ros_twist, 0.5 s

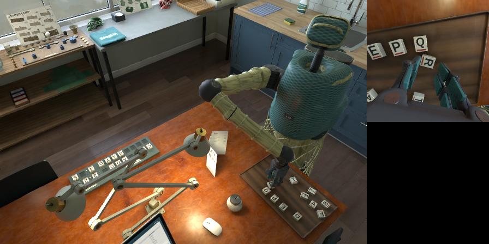R 509 123 60, -1 0 -100, -62 -79 1, 43. Base. Camera 1390 314 1301, -50 -50 -71, -68 73 -3

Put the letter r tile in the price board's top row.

twist: {linear: {x: -0.001, y: 0.002, z: -0.011}, angular: {x: 0.00, y: -0.01, z: 0.05}}
gripper: {position: 0.043}
cmd_vel: {linear: {x: 0.000, y: 0.000}, angular: {z: 0.000}}
